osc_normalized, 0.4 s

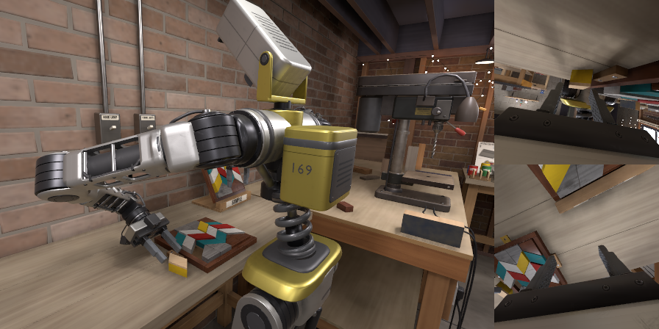R 364 -232 151, 0 0 -100, -14 -99 0, 80. L 271 166 44, -82 -17 -54, 20 -98 1, 49. Base. Camera -288 552 439, 60 -77 -20, -78 -62 4

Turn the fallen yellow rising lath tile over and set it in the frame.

[0.000, 0.000, 0.000, 0.000, 0.000, 0.000, -0.45, -0.117, -0.027, -0.074, 0.000, 0.000, 0.000, 0.10, 0.000, 0.000, 0.000]
